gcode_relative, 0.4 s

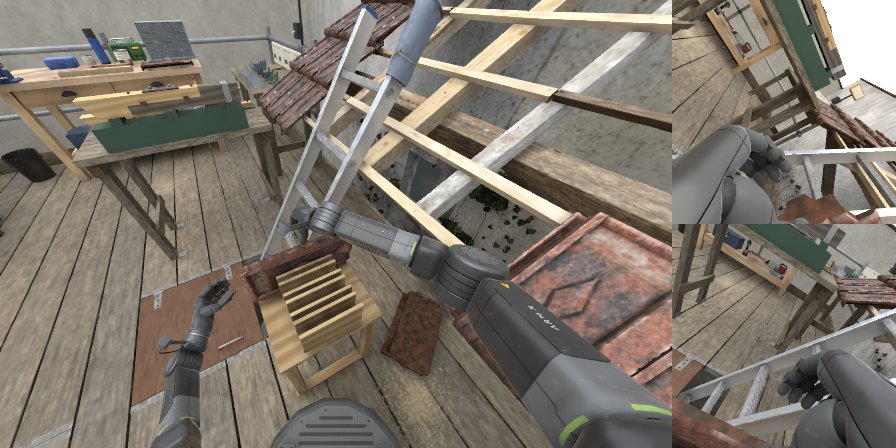R 609 120 801, 12 22 -97, 88 43 21, 50, tips 15 14 124, 21 79 125, 4 79 125, -13 80 122, -27 82 109. L 489 356 670, 70 -69 18, -71 -70 8, 47, tips 15 -16 124, 21 -77 126, 4 -78 125, -12 -78 122, -28 -80 109. Base. Head 0 40. Camera 121 1 1332, 71 0 -71, 0 -100 0

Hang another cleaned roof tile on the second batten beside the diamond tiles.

T1 G91 G1 X0.0 Y0.0 Z0.0 A0.0 B0.0 C0.0 S49.9
T2 G91 G1 X1.0 Y-1.9 Z-6.9 A0.6 B-0.8 C-0.1 S47.1
